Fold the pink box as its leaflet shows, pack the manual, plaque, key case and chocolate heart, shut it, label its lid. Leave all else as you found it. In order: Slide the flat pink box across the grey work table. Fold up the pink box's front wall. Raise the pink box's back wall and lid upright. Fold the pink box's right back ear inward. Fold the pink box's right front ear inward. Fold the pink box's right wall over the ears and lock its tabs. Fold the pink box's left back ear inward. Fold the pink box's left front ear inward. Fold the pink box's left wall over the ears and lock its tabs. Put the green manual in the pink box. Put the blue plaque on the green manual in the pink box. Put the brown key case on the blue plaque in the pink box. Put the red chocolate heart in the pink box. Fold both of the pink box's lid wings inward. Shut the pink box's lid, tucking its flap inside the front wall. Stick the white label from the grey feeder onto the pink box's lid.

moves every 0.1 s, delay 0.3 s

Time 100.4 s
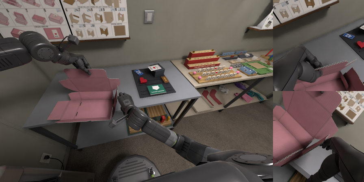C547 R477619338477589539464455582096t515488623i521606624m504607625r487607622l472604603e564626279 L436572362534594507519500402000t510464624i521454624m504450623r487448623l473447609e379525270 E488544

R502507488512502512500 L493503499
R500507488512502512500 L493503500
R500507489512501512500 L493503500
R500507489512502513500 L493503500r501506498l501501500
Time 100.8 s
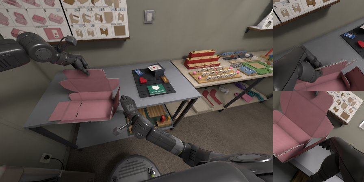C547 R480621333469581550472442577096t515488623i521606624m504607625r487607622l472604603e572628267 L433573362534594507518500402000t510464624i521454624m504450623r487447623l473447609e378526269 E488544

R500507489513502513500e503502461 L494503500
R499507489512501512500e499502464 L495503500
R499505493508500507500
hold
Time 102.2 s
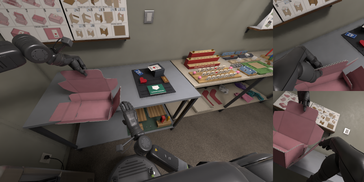C547 R479624328454558567489421561096t515488623i521606624m504607625r487607622l472604603e573630246 L430574362534594507518501402000t510464624i521454624m505450623r487448623l474447609e376527268 E488544

hold
hold
hold
Lm499505497r502507497l501500500
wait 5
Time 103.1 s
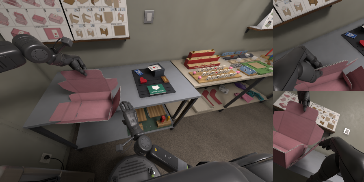C547 R479624328454558567489421561096t515488623i521606624m504607625r487607622l472604603e573630246 L430574362534594507518501402000t510464624i521454624m504450623r487448623l475447609e376527268 E488544

hold
hold
Lm501506497l499500500
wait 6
Re505498508
Re512496525
Re518493540
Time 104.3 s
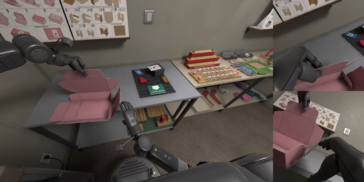C547 R479624328454558567489421561096t515488623i521606624m504607625r487607622l472604603e573630246 L430574362534594507518501402000t510464624i521454624m505450623r488448623l474447609e376527268 E488544

Re517490546
Re515488547
Re511486546 Lt504462481i497524486l501501499
Re508484545
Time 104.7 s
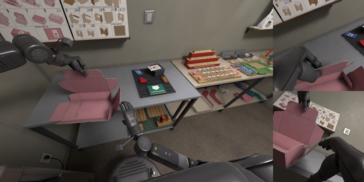C547 R479624328454558567489421561096t515488623i521606624m504607625r487607622l472604603e577628254 L430574362534594507518501402000t510464624i521454624m505450623r488448623l474447609e376527268 E488544

Re505482545
Re502481543 Ll500499500
R500500500e500480541
Re497479540 Lt505461480m499505497l498499500
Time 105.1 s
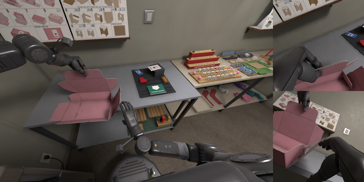C547 R479624328454558567490421560096t515488623i521606624m504607625r487607622l472604603e583621276 L430574362534594507518501402000t510464624i521455624m505451623r488448623l475447608e376527267 E488544

R500500500500500500500e497483529
Re498491515
R500499500
hold
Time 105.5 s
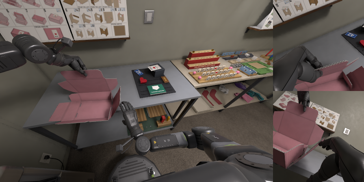C547 R479624328454558567490421560096t515488623i521606624m504607625r487607622l472604603e582614291 L430574362534594507518501402000t510464624i521455624m504451623r488448623l473446608e376527267 E488544

hold
hold
hold
hold
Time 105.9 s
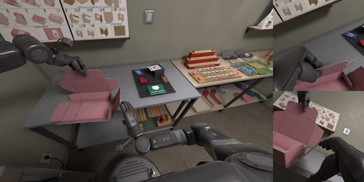C547 R479624328454558567490421561096t515488623i521606624m504607625r487607622l472604603e582613292 L430574362534594507518501402000t510464624i521455624m503450623r488448623l473446608e376527267 E488544

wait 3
R493499497502505500500 L500502500
R485498494504510499500 L501502500m501506497r501507496
R479498491504512498500 L502502500
R480497493503512498500 L503502499
R480497495502512498500
R480497497501512497500e456511492
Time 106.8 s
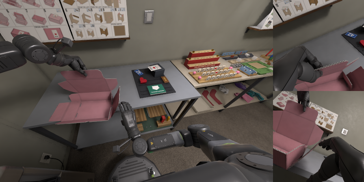C547 R475624327460556573494419559096t515488623i521606624m504607625r487607622l472604603e572619289 L430574363534594507518501402000t510464624i521455624m503451623r487448623l473446608e376527267 E488544

R480497498500513497500e456508492
R479497498500513498500e456505491
R479497498500512498500
R480498499500512497500
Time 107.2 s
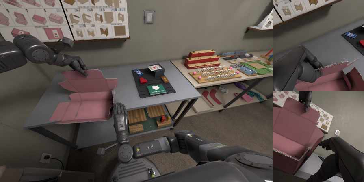C547 R469623325473555579500418557096t515488623i521606624m504607625r487607622l472604603e561623286 L431574362534594507518501402000t510464624i521455624m504450623r487448623l473446608e377527268 E488544

R480498499499512497500
R481499499499512497500
R487499499499508498500
Ri501500500 Lt505462481m501507496r501507497
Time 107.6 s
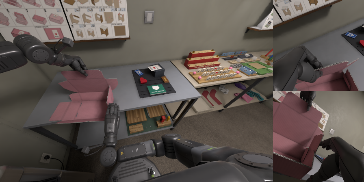C547 R460623325491556583508418556096t515488623i521606624m504607625r487607622l472604603e539624281 L431574362534594507518501402000t510464624i521455624m504450623r487448623l473446608e377527268 E488544

hold
hold
L502502500
hold
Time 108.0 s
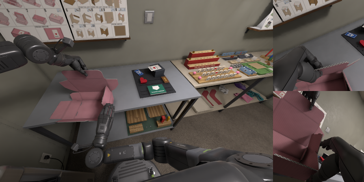C547 R456623325500557582511418556096t515488623i521606624m504607625r487607622l472604603e533623279 L431574363534594507518501402000t509464624i521455624m504450623r487447623l473446608e377527268 E488544

hold
hold
Ri501501500
hold
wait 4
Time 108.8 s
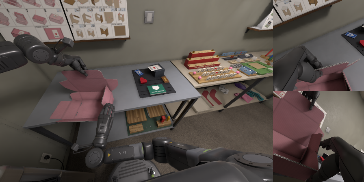C547 R456623325499557582511418556096t515488623i521606624m504607625r487607622l472604603e533623279 L431574363534594507518501402000t509464624i521455624m503450623r487447623l473445608e377527268 E488544

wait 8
Lm501508495l501500500
hold
Ri499500500
hold
R501499501500499501500
R502497504499496506500i501499500
R503494508497492511500 Lm502509494l499500500
R503491511496489514500
R502491511496490513500
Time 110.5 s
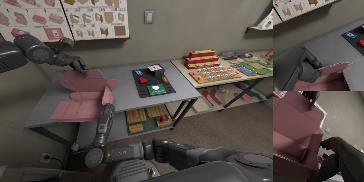C547 R456623325499557582511418557096t515488623i520606624m504607625r487607622l472604603e533624279 L431574363534594507518501402000t509465624i521455624m503450623r487447623l474445608e377527268 E488544

R500491512496492509500e512497512
R499491512496495505500
R499491513496496502500i501499500
R499492513495496501500i501498501
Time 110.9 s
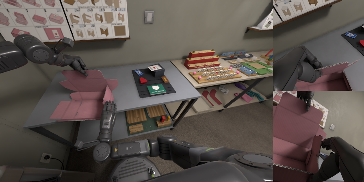C547 R456620328480559578517423562096t515487623i521605624m504607625r487607622l472604603e540624282 L431574363534594507518501402000t509465624i521455624m503450623r487447623l473445608e377527268 E488544

R500492514495495499500t501502501i501496501
R500492514496495498500t501503501i501495501
R500494509498496498500t501505501i501495501
R500497504499498499500t501506502i501495502
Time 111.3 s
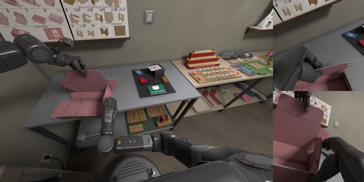C547 R455617333471563572516429568096t514485622i520604624m504607625r487607622l472604603e543622286 L431574363534594507518501402000t509464624i521455624m503450623r487447623l473445608e377527268 E488544

Rt501506502i502496502
Rt501507502i502495502
Ri502499500
Rt501507502
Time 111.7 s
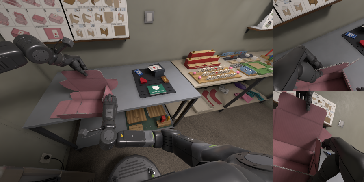C547 R455616336470565569512430571096t515485622i520598626m504607625r487607622l472604603e544621288 L431574363534594507518501402000t509464624i521455624m503450623r487447623l473445608e377527268 E488544

Ri502502499
Rt501507502
Rt501506501i501500500
Rt500505501
